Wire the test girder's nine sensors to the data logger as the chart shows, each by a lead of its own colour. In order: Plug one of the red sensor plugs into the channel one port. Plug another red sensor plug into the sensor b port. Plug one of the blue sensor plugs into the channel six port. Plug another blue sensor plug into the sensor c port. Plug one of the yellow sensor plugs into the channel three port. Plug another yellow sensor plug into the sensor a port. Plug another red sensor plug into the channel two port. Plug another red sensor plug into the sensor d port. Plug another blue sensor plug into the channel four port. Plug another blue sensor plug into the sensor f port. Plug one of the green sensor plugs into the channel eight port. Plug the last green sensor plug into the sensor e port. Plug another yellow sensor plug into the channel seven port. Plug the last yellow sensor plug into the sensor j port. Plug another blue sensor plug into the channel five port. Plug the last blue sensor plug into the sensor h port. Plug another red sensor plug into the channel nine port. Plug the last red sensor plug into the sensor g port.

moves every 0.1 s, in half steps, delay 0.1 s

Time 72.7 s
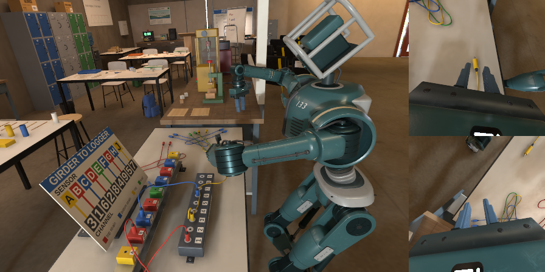C525 R545614572507600493427500432028e611579598 L519657509525564572595500468029e516589403

L508536527
L504528514
L501520506
L500510502500500500500
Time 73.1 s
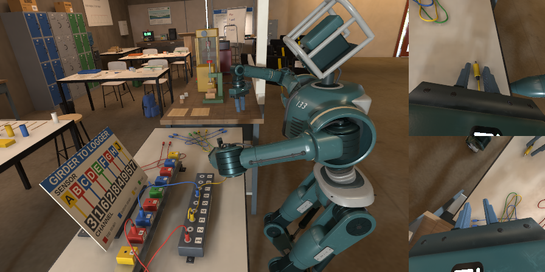C525 R545614572507600493427500432028e611579598 L521664516525564572595500468029e517595410

L500504502
hold
hold
L500504502500500500471
hold
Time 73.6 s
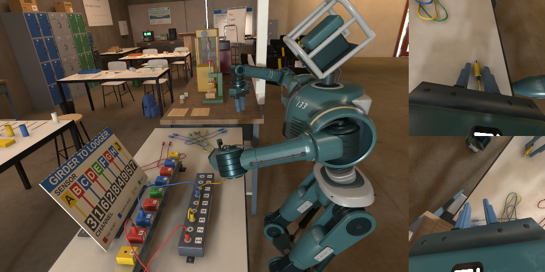C525 R545614572507600493427500432028e611579598 L521665516525564572595500468029e517596410

hold
hold
hold
hold
